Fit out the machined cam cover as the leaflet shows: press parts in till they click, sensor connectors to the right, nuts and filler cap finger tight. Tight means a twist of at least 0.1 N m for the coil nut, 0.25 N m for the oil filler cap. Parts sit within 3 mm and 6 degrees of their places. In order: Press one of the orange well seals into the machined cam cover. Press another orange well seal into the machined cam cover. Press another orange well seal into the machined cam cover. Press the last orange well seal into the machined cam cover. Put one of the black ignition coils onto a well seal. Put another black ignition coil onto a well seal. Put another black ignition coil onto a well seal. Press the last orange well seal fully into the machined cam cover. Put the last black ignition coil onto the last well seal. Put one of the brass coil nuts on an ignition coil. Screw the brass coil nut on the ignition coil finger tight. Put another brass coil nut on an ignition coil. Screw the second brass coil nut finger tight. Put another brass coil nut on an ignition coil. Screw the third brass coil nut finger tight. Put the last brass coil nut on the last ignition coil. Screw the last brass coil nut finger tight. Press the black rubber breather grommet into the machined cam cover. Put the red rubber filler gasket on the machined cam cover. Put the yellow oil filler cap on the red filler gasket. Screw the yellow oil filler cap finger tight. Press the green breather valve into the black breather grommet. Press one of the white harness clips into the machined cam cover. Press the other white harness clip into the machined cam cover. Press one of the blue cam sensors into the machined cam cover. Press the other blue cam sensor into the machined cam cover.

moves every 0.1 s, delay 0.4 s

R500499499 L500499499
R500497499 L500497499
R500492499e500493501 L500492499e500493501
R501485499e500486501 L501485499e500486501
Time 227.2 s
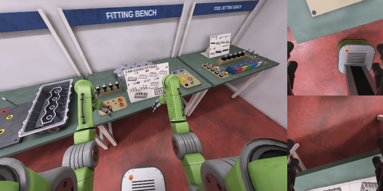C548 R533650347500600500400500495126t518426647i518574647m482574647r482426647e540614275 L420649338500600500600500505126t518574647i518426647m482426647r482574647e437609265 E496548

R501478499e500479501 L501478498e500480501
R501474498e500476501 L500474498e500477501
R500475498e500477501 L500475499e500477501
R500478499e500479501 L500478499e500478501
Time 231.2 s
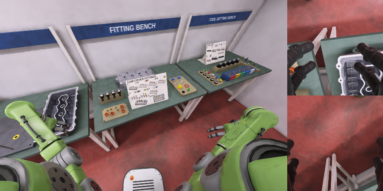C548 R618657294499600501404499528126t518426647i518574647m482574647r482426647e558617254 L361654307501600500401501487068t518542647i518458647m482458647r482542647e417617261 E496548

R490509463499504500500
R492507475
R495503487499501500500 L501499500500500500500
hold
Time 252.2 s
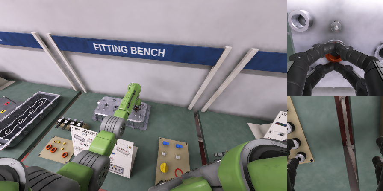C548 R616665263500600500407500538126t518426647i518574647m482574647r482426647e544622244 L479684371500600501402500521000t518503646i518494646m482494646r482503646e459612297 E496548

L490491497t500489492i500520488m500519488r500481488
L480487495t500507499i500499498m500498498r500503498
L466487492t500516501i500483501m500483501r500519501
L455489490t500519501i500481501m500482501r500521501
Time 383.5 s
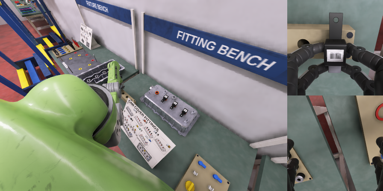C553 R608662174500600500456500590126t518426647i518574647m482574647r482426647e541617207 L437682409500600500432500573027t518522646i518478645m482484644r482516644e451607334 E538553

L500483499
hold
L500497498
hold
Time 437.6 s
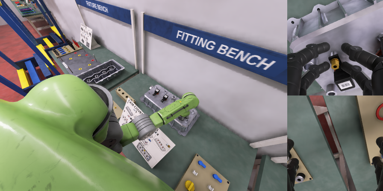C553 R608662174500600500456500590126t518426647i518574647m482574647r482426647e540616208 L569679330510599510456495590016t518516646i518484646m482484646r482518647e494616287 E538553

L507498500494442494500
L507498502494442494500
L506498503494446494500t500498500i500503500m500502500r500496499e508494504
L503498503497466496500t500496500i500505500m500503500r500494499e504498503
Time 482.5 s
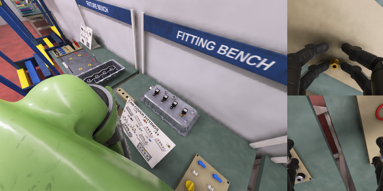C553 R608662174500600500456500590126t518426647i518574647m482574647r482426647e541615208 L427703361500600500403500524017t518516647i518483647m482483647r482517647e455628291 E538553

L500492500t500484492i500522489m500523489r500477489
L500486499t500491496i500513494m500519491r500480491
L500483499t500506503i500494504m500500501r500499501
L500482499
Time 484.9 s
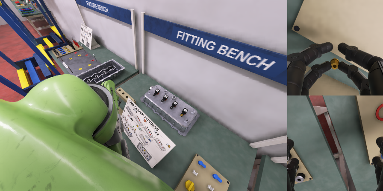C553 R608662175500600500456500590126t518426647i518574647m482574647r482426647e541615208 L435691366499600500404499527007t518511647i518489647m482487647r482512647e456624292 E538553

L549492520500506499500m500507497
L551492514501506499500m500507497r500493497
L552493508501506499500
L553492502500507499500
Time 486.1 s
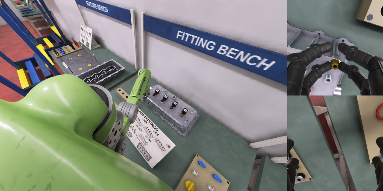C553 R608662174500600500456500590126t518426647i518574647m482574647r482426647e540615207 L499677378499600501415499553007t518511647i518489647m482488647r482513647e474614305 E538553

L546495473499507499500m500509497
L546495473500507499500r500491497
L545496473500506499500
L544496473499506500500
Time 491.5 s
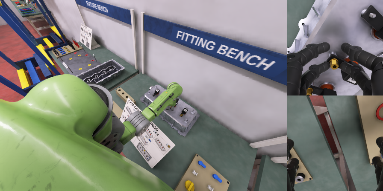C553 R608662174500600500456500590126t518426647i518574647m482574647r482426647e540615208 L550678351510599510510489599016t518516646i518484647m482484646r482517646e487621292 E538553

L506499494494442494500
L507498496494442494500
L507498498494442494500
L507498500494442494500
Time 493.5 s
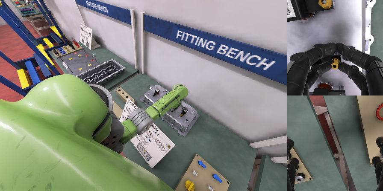C553 R608662174500600500456500590126t518426647i518574647m482574647r482426647e540615208 L557678346510599509413513453000t519506646i518495646m482488646r482512646e491612292 E538553

L491499504506558506500
L492499506506558506500
L494499507506558506500
L495498508506558506500
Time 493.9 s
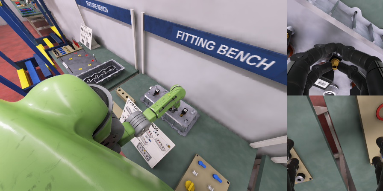C553 R608662174500600500456500590126t518426647i518574647m482574647r482426647e540615208 L553679346510599510408506539000t519505645i518496645m482489646r482511645e488616290 E538553

L497498509506558506500
L499498509507558506500
L501498509507558505500
L503498508506554505500t500479487i500531478m500533480
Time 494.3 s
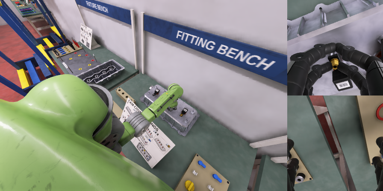C553 R608662174500600500456500590126t518426647i518574647m482574647r482426647e540615208 L551679349510599509472494596000t519505645i518496645m482489645r482512646e487619291 E538553

L502498505504533503500t500486491i500522486m500525487r500474486
L500499502502512501500t500500498i500504496m500508497r500491496
Lt500510501i500490501m500496501r500503500
L499499500500499499500t500510502i500488502m500495502r500504501
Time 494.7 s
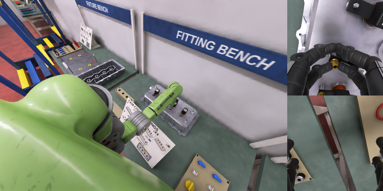C553 R608662175500600500456500590126t518426647i518574647m482574647r482426647e540615208 L551678353510599509557487581000t519505645i518496645m482489645r482512646e488621294 E538553

Lm500495501r500504500
Lm500496501
Lm500499500
L498500499500496500500r500502501
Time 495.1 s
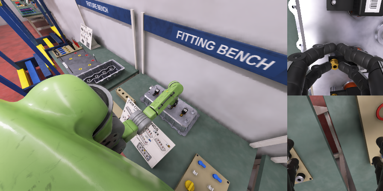C553 R608662175500600500456500590126t518426647i518574647m482574647r482426647e540615208 L552678354510599510573486567003t518511645i518492645m482487646r482514646e489622295 E538553

L497500496498475498500
L496501493495453495500
L496501491494444494500
L497501491494442494500
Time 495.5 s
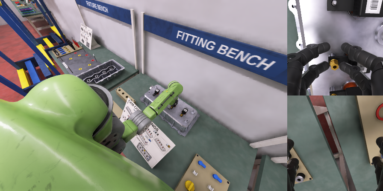C553 R608662174500600500456500590126t518426647i518574647m482574647r482426647e540615208 L552678353510599510572486568016t518516647i518484647m482483647r482516646e489622295 E538553

L499501491494442494500
L501500491494442495500r500499500
L503499492494442495500e502495498
L505500493494442494500e502497499
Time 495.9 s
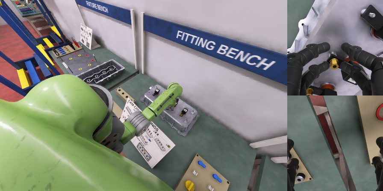C553 R608662174500600500456500590126t518426647i518574647m482574647r482426647e540615208 L550678351510599510510489599016t519516647i518484647m482483647r482517647e487621293 E538553

L507499494494442494500
L507498496494442494500
L507499498494442494500
L508498500494442494500
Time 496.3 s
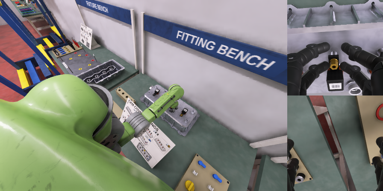C553 R608662175500600500456500590126t518426647i518574647m482574647r482426647e540615208 L552679347509599510429500570016t519516647i518484647m482483647r482516647e487618291 E538553

L508498502494442494500
L506498503495446494500t500497500i500503500m500503500r500497500
L503498502497466496500t500494500i500505500m500505500r500494500
Li500505500m500505500
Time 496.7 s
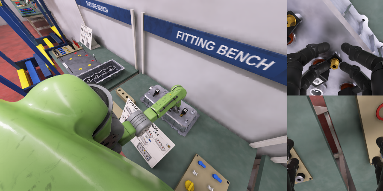C553 R608662174500600500456500590126t518426647i518574647m482574647r482426647e540615208 L555679346509599509401510489016t518516647i518484647m482483647r482516647e489616291 E538553

L499500500t500494500i500506500m500506500r500497500
L499500500500500500500t500494500i500506500m500500499r500499500
Lt500494500i500506500m500500499r500499499
L498500499501504500500t500499499i500502499m500504498r500496498
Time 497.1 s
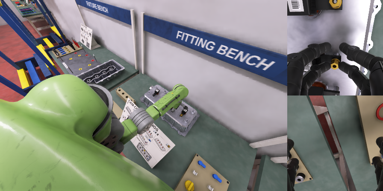C553 R608662174500600500456500590126t518426647i518574647m482574647r482426647e540615208 L558678347510599509428513432009t519512647i518487647m482486647r482513647e491612293 E538553

L495500498503525502500t500494496i500510494m500514495r500486494
L492500496505547505500t500486491i500522487m500526488r500475487
L491500497506556506500t500478486i500531479m500536478r500464478
L490500499506558506500t500478486i500532478m500538477r500463477
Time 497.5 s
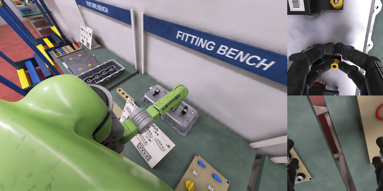C553 R608662174500600500456500590126t518426647i518574647m482574647r482426647e540615208 L558679347510599509427513433000t519506647i518492647m482486647r482513647e492612293 E538553

L490500501505558506500i500531479m500537477
L490499502505558506500
L491499504506559506500t500479487
L492499506506558506500
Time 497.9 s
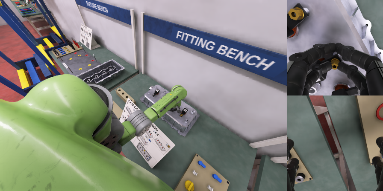C553 R608662174500600500456500590126t518426647i518574647m482574647r482426647e540615208 L555679346510599510401510496000t519504645i518495645m482488646r482511646e489615291 E538553

L494499507506558506500
L495499508506558505500r500464477
L497498509506558505500m500536478
L499498509507558506500
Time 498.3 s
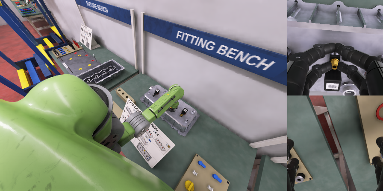C553 R608662174500600500456500590126t518426647i518574647m482574647r482426647e540615208 L552679347510599510434499575000t519504645i518495645m482489646r482511646e487618290 E538553

L502498509507558506500
L503498508506554505500
L502498505504534503500
hold
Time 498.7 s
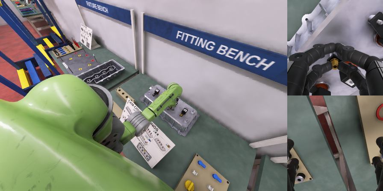C553 R608662174500600500456500590126t518426647i518574647m482574647r482426647e540615208 L551679351510599509517489598000t519504645i518495645m482489646r482511647e487621292 E538553

hold
hold
Lt500482489i500528482m500533481r500466480
Lt500493496i500514492m500519491r500480490
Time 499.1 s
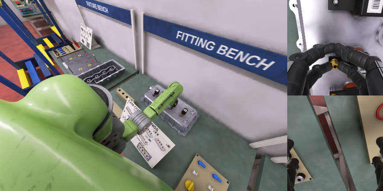C553 R608662175500600500456500590126t518426647i518574647m482574647r482426647e540615208 L552679353510599509573487568000t519504645i518495645m482489646r482512647e489622295 E538553

L499499501500500499500t500507501i500496500m500501499r500498498
Lt500511502i500489502m500495501r500504500
Li500489502m500495500r500505499
Lm500496501
Lt500502500m500498500
hold
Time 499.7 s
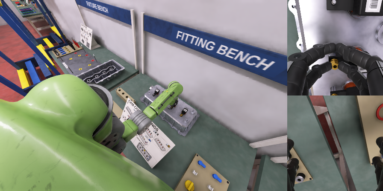C553 R608662175500600500456500590126t518426647i518574647m482574647r482426647e540615208 L552678354510599509573486567000t518508645i518494645m482487646r482513647e489622295 E538553

L498500497499486499500m500501500r500503501
L496501494497463496500m500501500r500503501
L495501492495447495500r500503501
L496501491494443495500r500503501
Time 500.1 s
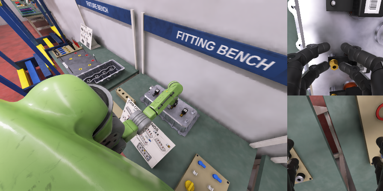C553 R608662174500600500456500590126t518426647i518574647m482574647r482426647e540615208 L552678354510599509573486567016t518516647i518484647m482483647r482515646e489622295 E538553

L498501491494442494500r500500501
L501500491494442494500r500499500
L502500491494442494500
L504500492494441494500
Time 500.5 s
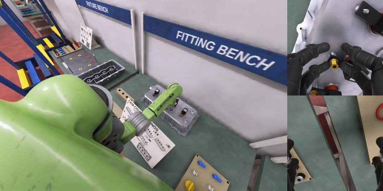C553 R608662174500600500456500590126t518426647i518574647m482574647r482426647e540615208 L551679351510599510522488597016t518516646i518484647m482484647r482517646e488621293 E538553

L506500493494441494500r500499500
L507498496494442494500
L507498498494442494500e506495503
L508498499494442494500
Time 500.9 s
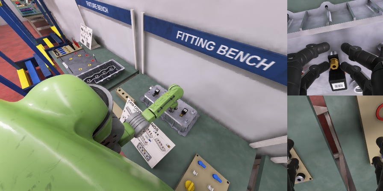C553 R608662174500600500456500590126t518426647i518574647m482574647r482426647e540615208 L551679347510599510438498578016t518516646i518484647m482484647r482517647e487619291 E538553

L508499500494443494500
L507498502494442494500
L505498503496455495500t500495500i500505500m500505500r500495500
L501499502498479497500
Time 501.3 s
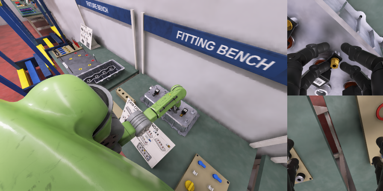C553 R608662175500600500456500590126t518426647i518574647m482574647r482426647e540615208 L555679346509599510400509500016t518516646i518484647m482484647r482516647e489616291 E538553

Lt500495500i500505500m500505500r500494500
L498499500500500500500t500495500i500505500m500500499r500499500
Lt500495500i500505500m500500499
Lt500495500i500505500r500500499
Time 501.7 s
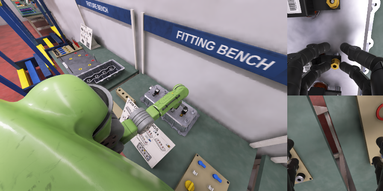C553 R608662174500600500456500590126t518426647i518574647m482574647r482426647e540615208 L558678347509599509427513434012t518514647i518486647m482486647r482514647e492612293 E538553

Lt500499500i500501500m500502500r500497499
Lt500495497i500509495m500511496r500487495
L498500498502513501500t500487492i500521488m500523489r500475488
L494500496504537503500t500479487i500531479m500534480r500465479
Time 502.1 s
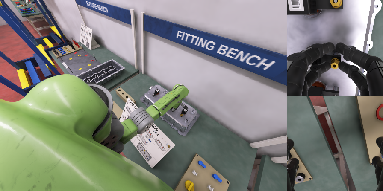C553 R608662174500600500456500590126t518426647i518574647m482574647r482426647e540615208 L558678347509599509427513432000t519507647i518491647m482486647r482514647e492612293 E538553

L491500496505553505500t500478486i500532478m500535478r500464477
L491500498506557506500t500479487i500531479
L490500500506558506500i500531479r500465478
L490499501506558506500
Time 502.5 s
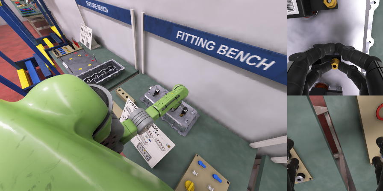C553 R608662174500600500456500590126t518426647i518574647m482574647r482426647e540615208 L557679346510599510417513445000t519505645i518494645m482488646r482511646e491612292 E538553

L491499503506558506500
L492499505506558506500
L493499506506558506500m500534479
L494498507506558506500
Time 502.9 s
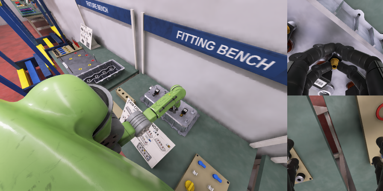C553 R608662174500600500456500590126t518426647i518574647m482574647r482426647e540615208 L554679346510599510405507529000t519504645i518495645m482488646r482510646e488616291 E538553

L496498508506559506500
L498498509506559506500
L500498509506558505500
L502498508507558505500m500533480
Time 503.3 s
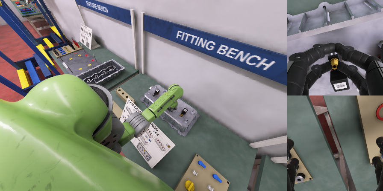C553 R608662174500600500456500590126t518426647i518574647m482574647r482426647e540615208 L551679348510599510462495593000t519504645i518495645m482489645r482511646e487619291 E538553

L502498506505544504500t500482489i500528482m500530483r500467480
L500498503503521502500t500493495i500514492m500517492r500481490
Lt500507501i500496500m500501500r500498498
Lt500511502i500489502m500495502r500505500
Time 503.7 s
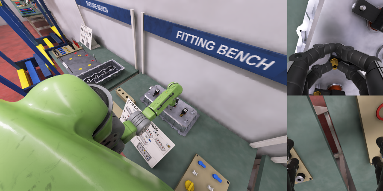C553 R608662174500600500456500590126t518426647i518574647m482574647r482426647e540615208 L551679352510599509549487586000t519504645i518495645m482489645r482511647e488621294 E538553

Lm500495502
Lt500506501m500495501r500504500
Lm500498500r500502500
hold
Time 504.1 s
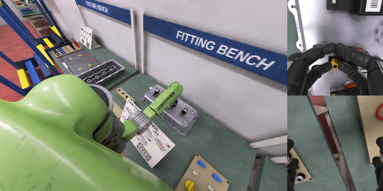C553 R608662174500600500456500590126t518426647i518574647m482574647r482426647e540615208 L552678353510599510573486567000t518508645i518494645m482488646r482513647e489622295 E538553

L499500498498487498500m500501500
L497501495496463496500
L495501492495447495500
L496501491494443495500r500503501
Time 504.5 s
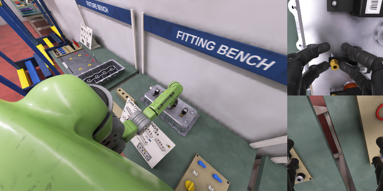C553 R608662174500600500456500590126t518426647i518574647m482574647r482426647e540615208 L552678353510599510573486567016t518516646i518484647m482483647r482516646e489622294 E538553

L498501491494442494500r500501500
L501500491494442494500
L502500491494442494500r500499500
L504500492494442494500
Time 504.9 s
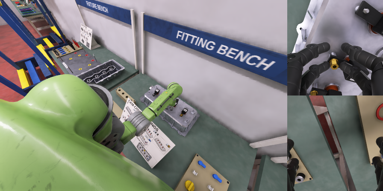C553 R608662174500600500456500590126t518426647i518574647m482574647r482426647e540615208 L550679351510599510522488597016t518516646i518484647m482484647r482516647e488621293 E538553

L506500493494442494500
L507498495494442494500
L507498498494442494500
L507499499494442494500
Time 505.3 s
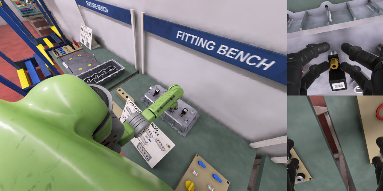C553 R608662174500600500456500590126t518426647i518574647m482574647r482426647e540615208 L551679347510599510438498578016t518516646i518484647m482484647r482517647e487619291 E538553

L508498501494442494500
L507498503494442494500
L505498503496455495500t500495500i500506500m500505500r500495500e505496504
L502499501498479498500m500505500e502500502
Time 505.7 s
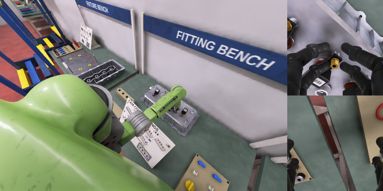C553 R608662175500600500456500590126t518426647i518574647m482574647r482426647e540615208 L555679346509599510400509501016t518516646i518484647m482484647r482516647e489615291 E538553

L499499500499495499500t500495500i500506500m500505500r500495500
Lt500495500i500506500m500500499r500499500
Lt500495500i500506500m500500499
Lt500495500i500506499
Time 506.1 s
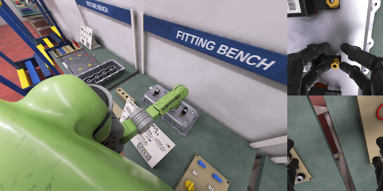C553 R608662174500600500456500590126t518426647i518574647m482574647r482426647e540615208 L558678347509599510426513434011t518514647i518486647m482486647r482514647e492612293 E538553

Lt500499500i500502499m500503499r500496499
Lt500494497i500510495m500512496r500487495
L498500499502513501500t500486492i500522487m500524489r500475488
L494500497504537504500t500478486i500532478m500535479r500465478
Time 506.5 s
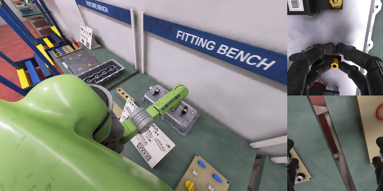C553 R608662174500600500456500590126t518426647i518574647m482574647r482426647e540615208 L558678347510599509427513433000t519508647i518493647m482486647r482514647e491612293 E538553

L491500496505553505500t500478486i500533477m500535478r500464477
L490500498506557505500
L490500500506558506500
L490500501506558506500
L491499503506558506500
